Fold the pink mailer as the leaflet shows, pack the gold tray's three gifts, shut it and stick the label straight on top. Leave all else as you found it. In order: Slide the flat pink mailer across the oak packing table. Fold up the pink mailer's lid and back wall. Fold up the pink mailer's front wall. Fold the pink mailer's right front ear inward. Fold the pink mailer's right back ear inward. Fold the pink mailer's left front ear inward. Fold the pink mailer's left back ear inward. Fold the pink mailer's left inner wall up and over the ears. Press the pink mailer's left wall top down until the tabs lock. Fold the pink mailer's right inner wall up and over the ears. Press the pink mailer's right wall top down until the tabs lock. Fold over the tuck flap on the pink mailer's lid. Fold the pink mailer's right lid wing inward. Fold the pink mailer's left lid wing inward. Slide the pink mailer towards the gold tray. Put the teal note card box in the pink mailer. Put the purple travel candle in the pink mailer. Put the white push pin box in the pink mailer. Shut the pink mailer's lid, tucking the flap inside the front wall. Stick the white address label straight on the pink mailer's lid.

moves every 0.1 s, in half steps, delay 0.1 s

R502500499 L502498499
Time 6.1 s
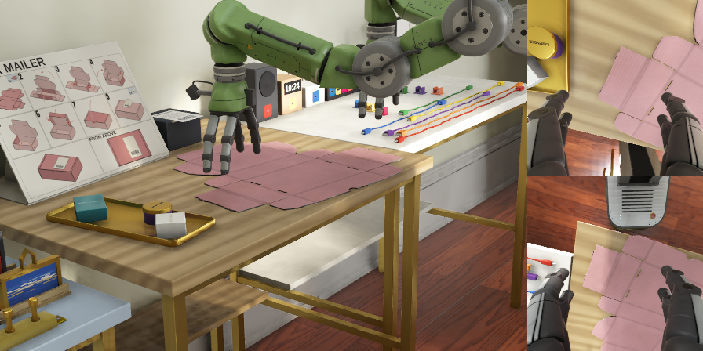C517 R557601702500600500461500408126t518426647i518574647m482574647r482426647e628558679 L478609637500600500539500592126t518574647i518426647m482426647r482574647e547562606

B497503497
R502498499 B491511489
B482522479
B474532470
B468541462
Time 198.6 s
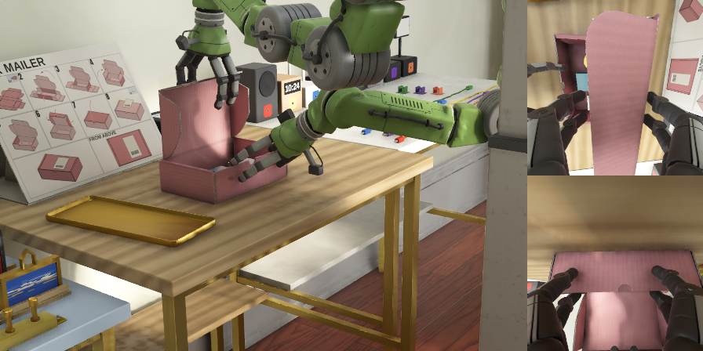C517 R490619660437558551437500422104t518440647i518560647m482561647r482439647e606592629 L465588678491599507423489563084t519550647i518450647m482450647r482550647e506547608

L547504475490500488500
L545508466490500485500
R503504500 L544510465489500483500
L542514466487500484500t499499500
L542518466486500483500
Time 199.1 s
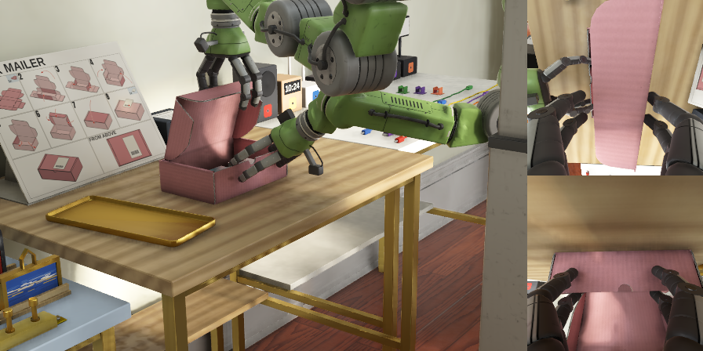C517 R490619660437558551437500422104t518440647i518560647m482561647r482439647e606592629 L477589671502600498422503563086t519552647i518450647m482450647r482551647e510544606

L537526470485500481500
L526530479486500483500t500498500
Rm500499500 L509532492489502486500
L492532506492502491500r500499500
L482532512
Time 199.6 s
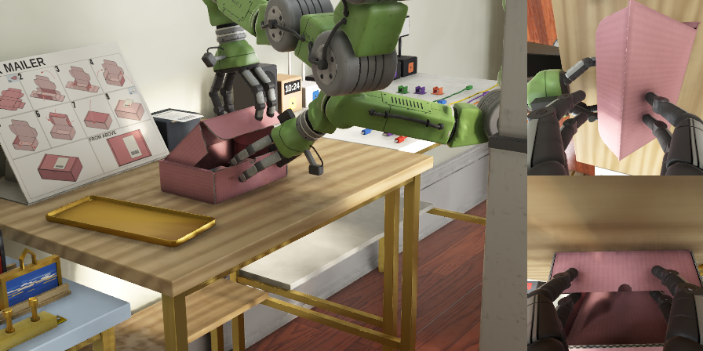C517 R490619660437558551437500422105t518440647i518560647m482560646r482439647e606592629 L483596666516598487424520562084t518550647i518450647m482450647r482550647e510542606

L479530515500500500500
L479528515503500503500
L479526515
L477528516t500501500
R503500500 L477526516
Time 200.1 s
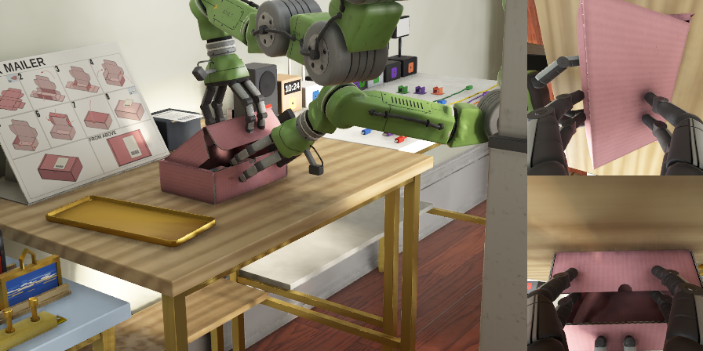C517 R490619660437558551437500422105t518440647i518560647m482560646r482439647e606592629 L478603671515598487424520562085t518549647i518448647m482448647r482550646e506545611

R503486500m500500501 L485518510m500503500
R506470498 Li500503500r500500501
R517476486499500498500 Lt500502500i500504501m500505500
R528498477496500495500 L502506496501500502500i500505501
R520524484494500492500m500500499 L507518492511500514500t500501500i500504500m500503500r500498500
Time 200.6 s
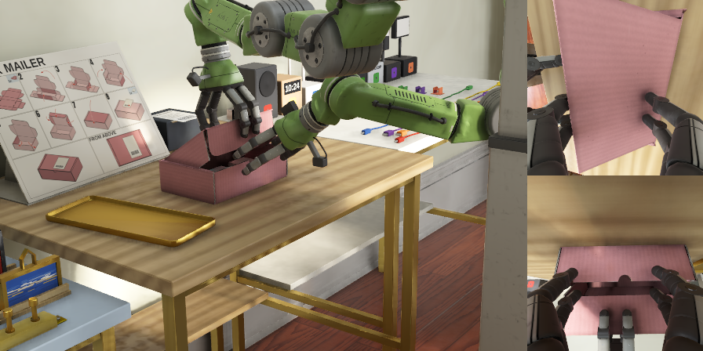C517 R493616658438560550437500422105t518440647i518560647m482561647r482440647e607591629 L475606673515598487424520562087t518550647i518447646m482447647r482550647e504545614

R505536493494500492500 L513530487521500526500t500495500i500508500m500508500r500492500
R499528498 L520532481523500528500t500490500i500514500m500514501r500486500
R499510498499500498500 L525528477519500523500t500489500i500517500m500517500r500482500
L527518476t500492500i500511500m500511500r500485500
Re500498500 L527510476i500505500m500505500r500487500e515524480
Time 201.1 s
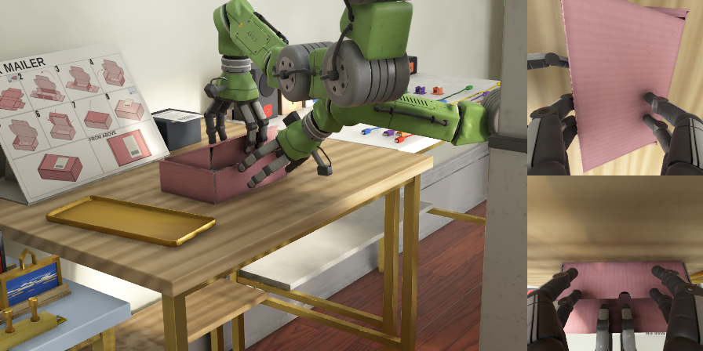C517 R494622657440564548437500422105t518440647i518560647m482560646r482440647e608591629 L479611670494600505422492563076t518549647i518457647m482457647r482551646e514562600

L520508484493500495500t500494500i500499500m500498500r500489500e506508495
Lt500494500m500498500e500498503
L503504495t500496500i500499500m500498500r500490500
L503504495497500497500i500499500m500499500r500491501
Lt500497500m500499500r500492501
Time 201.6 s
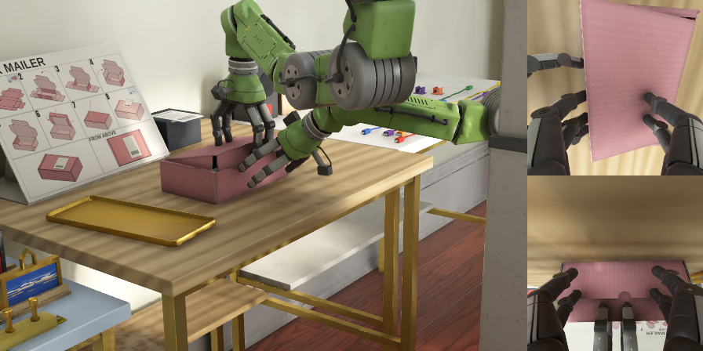C517 R495621657440564548437500422105t518440647i518560647m482561646r482439647e608591629 L481611668495600504422493563077t518548647i518455647m482455647r482551646e517565597

hold
Lt500501500i500497499m500497499r500497500
hold
R500500500 Lt500501500i500497500r500498500
hold
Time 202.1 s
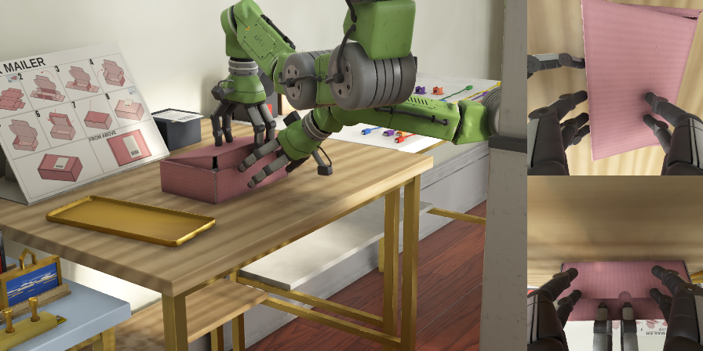C517 R495621657440564548437500422105t518440647i518560647m482561646r482439647e608591629 L482611668495600504422494563080t518549646i518453646m482452646r482552646e517565597

hold
R500500500 Li500499500
Lm500499500
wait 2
L505506496496502495500
L506506495495502494500
L505506496492500491500
R506496495 L505506496491500489500t500499500
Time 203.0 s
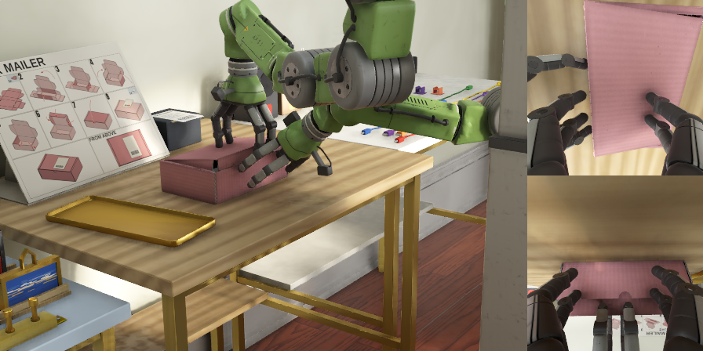C517 R495622657440564549437500422105t518440647i518560647m482561646r482439647e608591629 L482612667498600502422497563084t518551646i518451647m482451646r482554646e516565598

R516490487 L505506496491502489500
R525484480 L505508496492502491500
R531482478 L505512496
R525486480500502500500 L505516496495500497500
R512492490 L503520497495500497500
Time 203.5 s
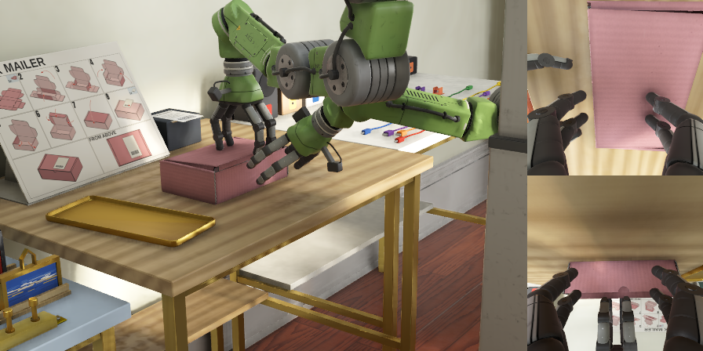C517 R500618653440564549437500422105t518440647i518560647m482561646r482439647e613589630 L483612667503600498422504563084t518551646i518451647m482451646r482555645e514562601

L500504497t500486500i500514499m500513500r500478500
R498500501 L497476497t500474497i500532495m500531496r500460496
L477444503504500505500t500464493i500547487m500547488r500447487
L448434509514500517500t500506501i500492501m500493501r500508501
R506490508492504496500 L428444500518500522500t500518503i500477504
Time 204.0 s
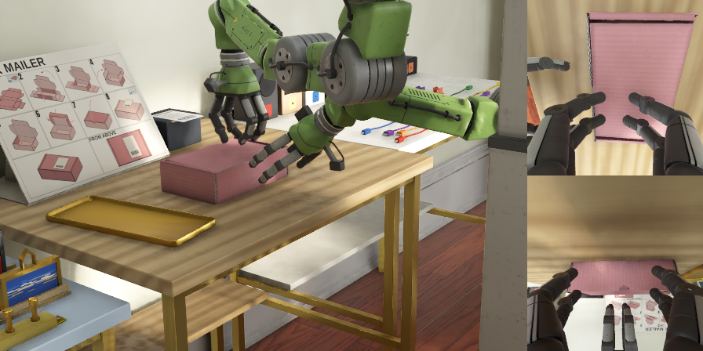C517 R500618653441564549436500423105t518440647i518560647m482561646r482439647e613589630 L479606668501600499422501563019t518521642i518486640m482485641r482512640e513559601

R506488511489504496500 L450468492511500514500m500471505
L481490492
hold
hold
R510486515489506496500 L477488488504500505500
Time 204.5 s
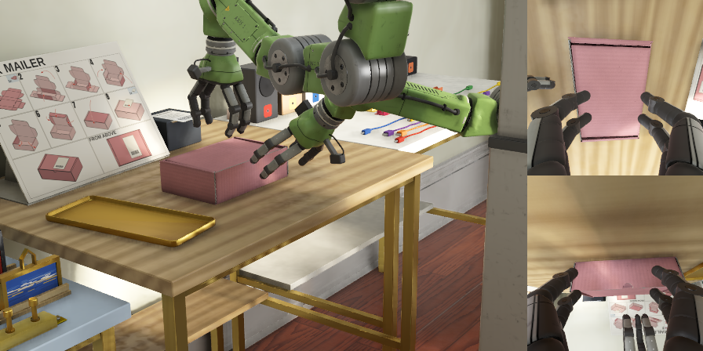C517 R501617654443568546435497424105t518440647i518560647m482561646r482439647e613589629 L470601668493600506423491563071t518544647i518457646m482456647r482544646e511559600

R514472533477514493500t500503500i500498499m500496500r500503500 L450480473506500508500
R502460550470524498500t500509500i500493499m500491500r500509500 L431484453505500506500
R483454565469532507500t500512500i500489500m500487500r500512500 L423492436
R463456571475534520500i500487500m500487500r500512500 L419494429
R448464573483536529500t500506500i500487500m500487500r500512500 L426494434
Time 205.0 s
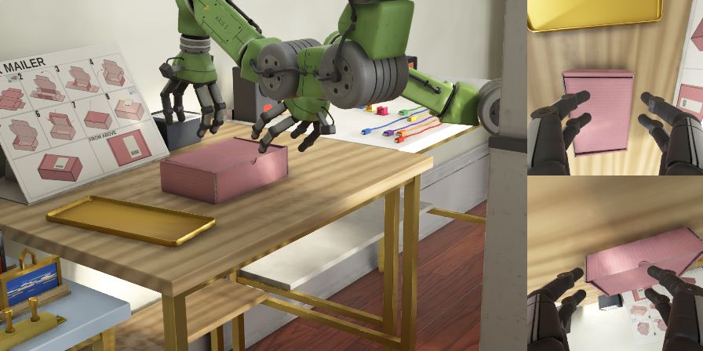C517 R499607669449576540421477443083t518451647i518550647m482549646r482450647e602586629 L452597655489599509423486563071t518544647i518456646m482456646r482544646e505560593

R444472574486536534500t500504500i500488500m500487500r500512500 L456496458
R445476575486534537500t500504500i500488500m500487500r500512500 L486498483
R448484578486532540500t500506500i500488500m500488500r500512500
R449490583484532541500t500508500i500488500m500488500r500512500
R450496584483530539500t500510500i500488500m500489500r500512500
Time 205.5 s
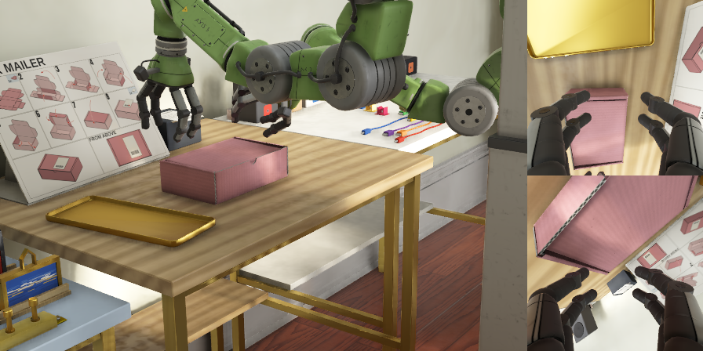C517 R483602690439564547421444475057t518459647i518532646m482531646r482468647e589587633 L446597650489599509423486563071t518544647i518456646m482456646r482544646e502561591

R450500584483528539500t500512500i500495500m500495500r500505500
R451502586482528541500t500512500i500495500m500496500r500505500
R454504589482526541500t500511500i500497500r500503500
R458506591481524544500t500507499i500486497m500487497r500514497
R463508591480524542500t500501500i500498500m500499500r500502500
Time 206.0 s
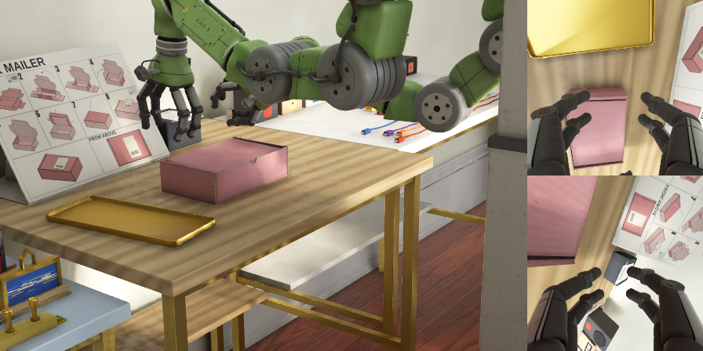C517 R471602712432551553441419502034t518475647i518524646m482523646r482476647e580587640 L446597650489599509423486562071t518544647i518456646m482456646r482544646e502561591

R468508588480520539500t500504499i500495499m500495499r500505499
R472506577483516537500t500501500i500505501m500505501r500495501
R483506552489510524500m500504501
R493504526493506513500
R498502507
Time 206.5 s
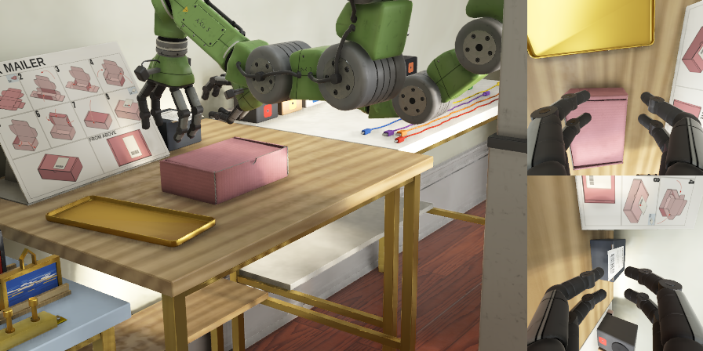C517 R464603732427538556469408522029t518477646i518522646m482522646r482478646e572585650 L446597650489599509423486562071t518544647i518456646m482456646r482544646e502561591

hold
hold
R500498497
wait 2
L503498500
hold
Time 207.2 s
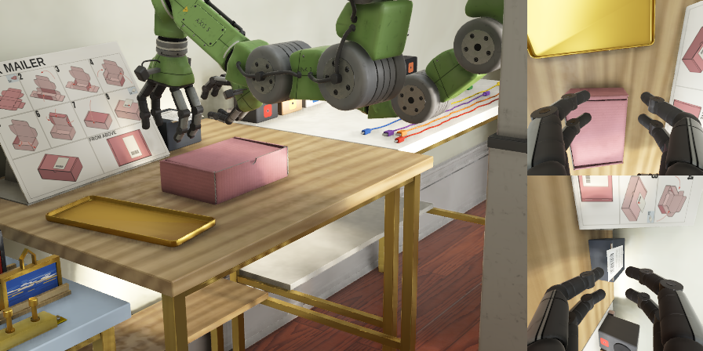C517 R464604732427538557470407523030t518477646i518523646m482523646r482477646e571585650 L446597650489599509423486562071t518544647i518456646m482456646r482544646e502561591

hold
hold
R485522510
R469544522501500502500
R463550527
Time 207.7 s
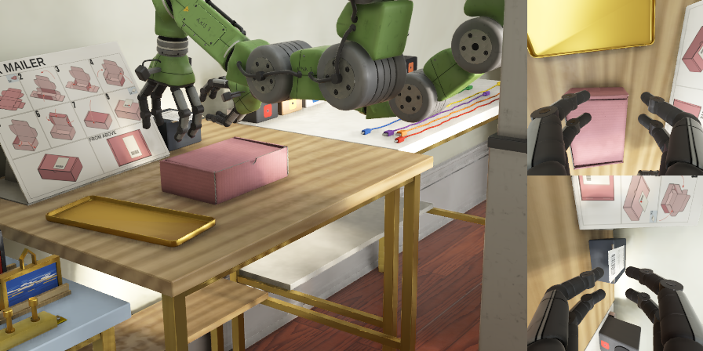C517 R460608735427537557471407523030t518477646i518523646m482523646r482477646e568584653 L446597650489599509423486562071t518544647i518456646m482456646r482544646e503561591

R466542528
R469524525500502500500
R472508523 L503498497
R472500520
R474500519
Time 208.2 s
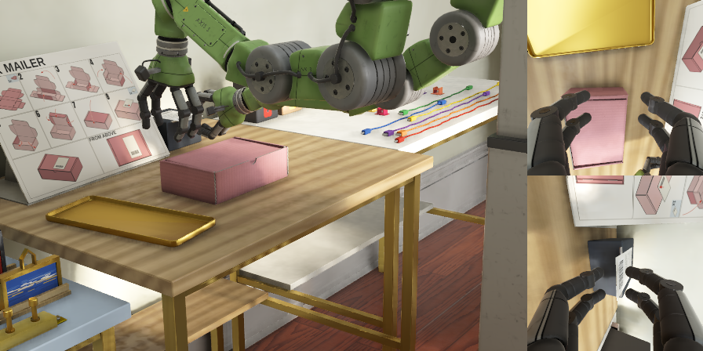C517 R452614741427537558471407523030t518477646i518523646m482523646r482477646e560580659 L446597650489599509423486562071t518544647i518456646m482456646r482544646e503561591

R483498511
hold
hold
Rt500502500i500498500m500498500r500502500
Rt500504500i500496500m500495500r500504500
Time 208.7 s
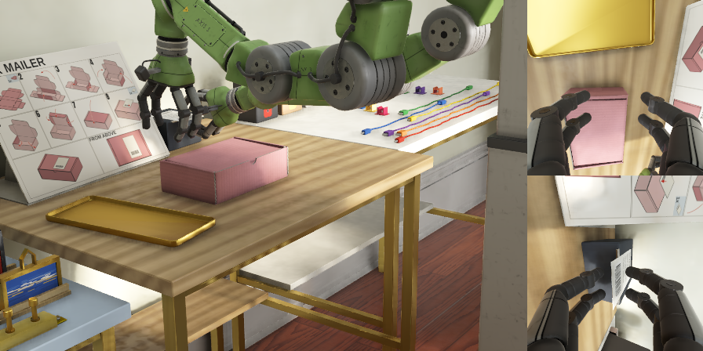C517 R449615744427537557471407523030t518477646i518523646m482523646r482477646e556576662 L446597650489599509423486562071t518544647i518456646m482456646r482544646e503561591

R502498499
Rt500504500i500496500m500495500r500504500
Rt500504500i500496500m500495500r500504500
R502498499i500496500m500495500r500504500
Rt500504500i500496500m500495500r500504500
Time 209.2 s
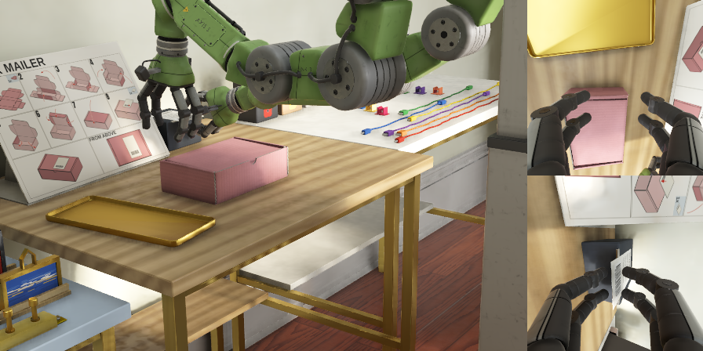C517 R449615744427537557471407523017t518484646i518517646m482515646r482483646e556576662 L446597650489599509423486562071t518544647i518456646m482456646r482544646e503561591

Rt500504500i500496500m500495500r500504500
Ri500496500m500495500r500504500
Rt500504500i500496500m500495500r500504500
Ri500496500m500495500r500504500
Rt500504500i500496500m500495500r500504500
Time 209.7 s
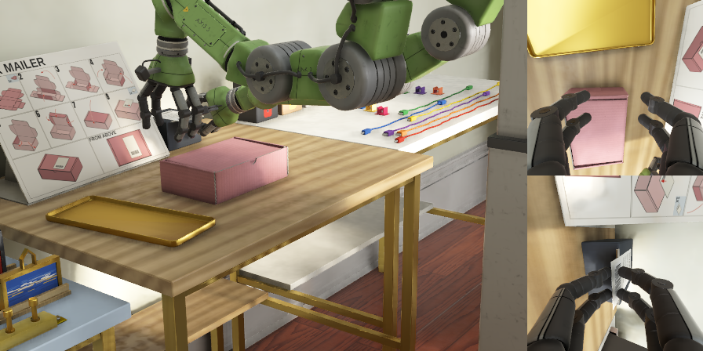C517 R449615744427537557471407523007t518489646i518512646m482509647r482488646e556576662 L446597650489599509423486562071t518544647i518456646m482456646r482544646e503561591

Rt500504500i500496500m500495500r500504500
Ri500496500m500500499r500504500
Rt500504500i500496500m500501499r500505500
Rt500503499i500495498m500493497r500505498
Rt500511495i500484492m500480491r500516492
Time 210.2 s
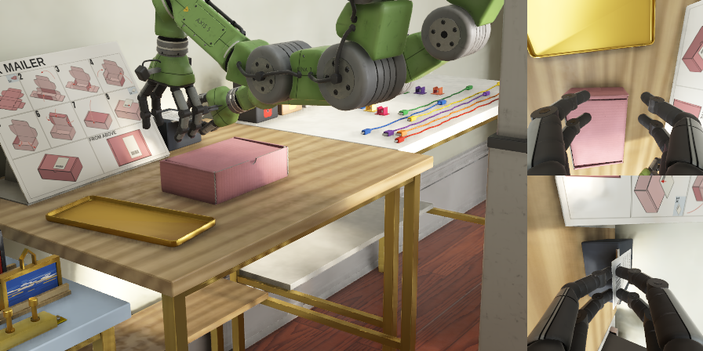C517 R449615744427537557471407523000t518493647i518508647m482509647r482493647e556576662 L446597650489599509423486562071t518544647i518456646m482456646r482544646e503561591

Rt500518489i500473483m500469482r500525484
Rt500521488i500470481m500467480r500528482
Rt500520488
Rt500519489i500472483m500469481
Ri500473483
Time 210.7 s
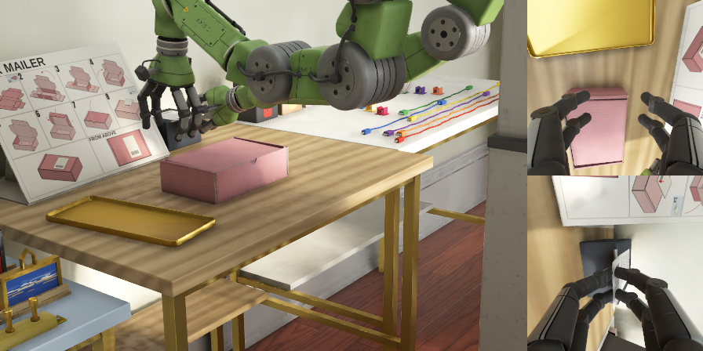C517 R449614744427536558471407522000t518495645i518505645m482505646r482495645e556576662 L446597650489599509423486562071t518544647i518456646m482456646r482544646e503561591

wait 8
R503502497
R505494496
R506484495
R508478494
R508470494
R506462495
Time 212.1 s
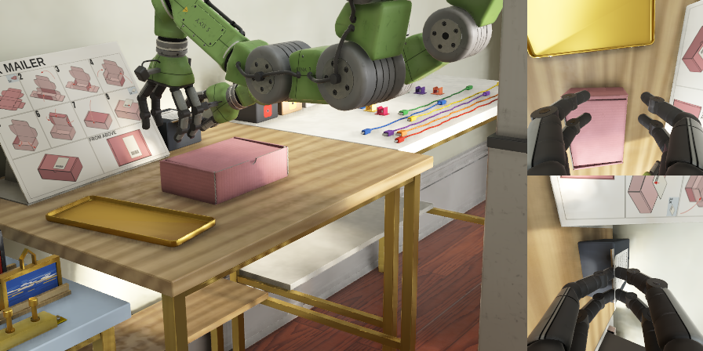C517 R449611743427537557471407523000t518495645i518506645m482505646r482495645e557576661 L446597650489599509423486562071t518544647i518456646m482456646r482544646e503561591

R506456495
R506454495
R508454494
R508452494i500473484m500469480
R508454494
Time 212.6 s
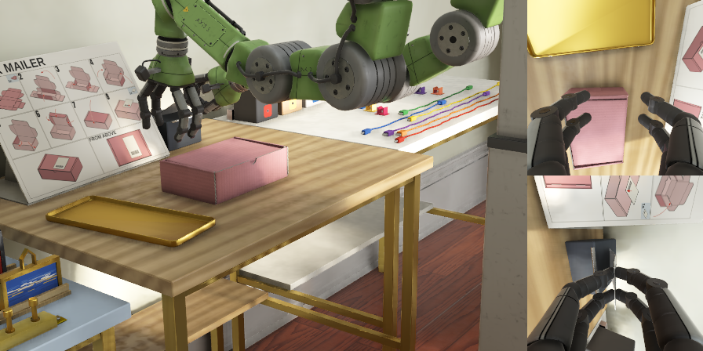C517 R451601742427537557471407523000t518495645i518506645m482505646r482495645e559576660 L446597650489599509423486562071t518544647i518456646m482456646r482544646e503561591

R505470496
hold
hold
R520502461 L499500498
R539502422499500498500
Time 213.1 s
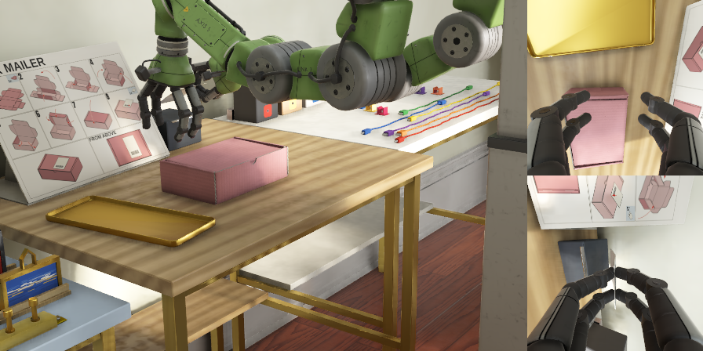C517 R452595742427537557471407523000t518495645i518506645m482505646r482495645e559576659 L446597650489599509423486562071t518544647i518456646m482456646r482544646e503561591

R548504404
R548500404499500498500 L502496496
R546504404
R544504405499500498500
R541504405499502498500
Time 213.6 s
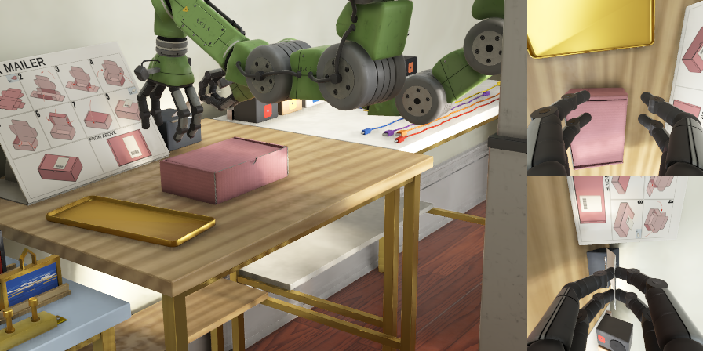C517 R463596719428539557469408524000t518495645i518506645m482505646r482495645e574585644 L446597650489599509423486562071t518544647i518456646m482456646r482544646e502560591

R539502402497502497500
R535502400497500497500
R530500401497500497500e543512468
R528504408497502497500e538510474
R528508413496502495500e535506479
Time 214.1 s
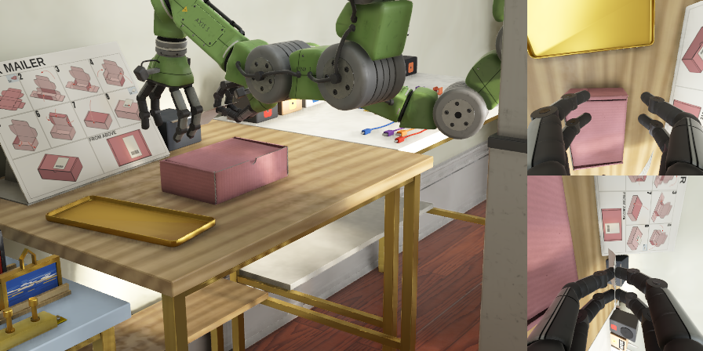C517 R473597693429542557467409526000t518495645i518506645m482505646r482495645e588589633 L446597650489599509423486562071t518544647i518456646m482456646r482544646e502561591

R527512422e533504486
R527516432497500497500e532504489
R528520439497500497500e531504493
R524522444i500474484m500468479
R518524462499500498500
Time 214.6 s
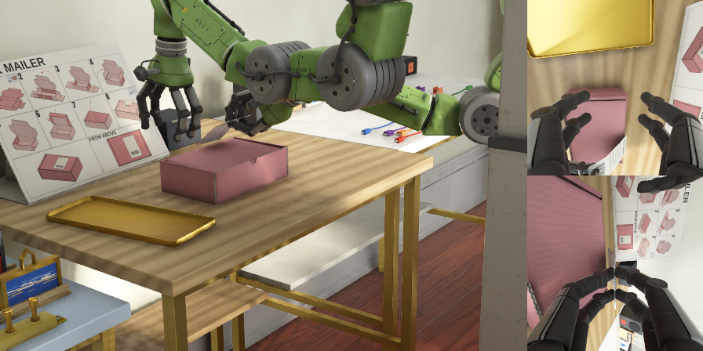C517 R481601672431546556465411529000t518495645i518506645m482505646r482495645e599591629 L446597650489599509423486562071t518544647i518456646m482456646r482544646e502561591

R512524480
R510524490
R509522492
R508520494
R508518494
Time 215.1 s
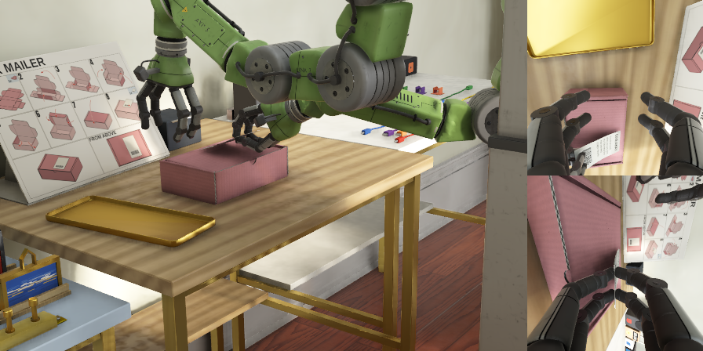C517 R483608667432547556464411529000t518495645i518506645m482505646r482494645e603591629 L446597650489599509423486562071t518544647i518456646m482456646r482544646e502561591

hold
hold
hold
hold
R502500499e500484500 L516506536
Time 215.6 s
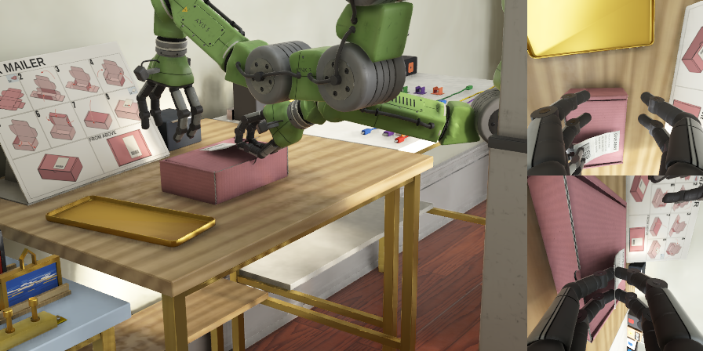C517 R484610667432547556464412529000t518495645i518506645m482505646r482494645e603592629 L446597650489599509423486562071t518544647i518456646m482456646r482544646e502561591

Re500484500 L534514573
L542516590
L542520590
L539516589
L538518585
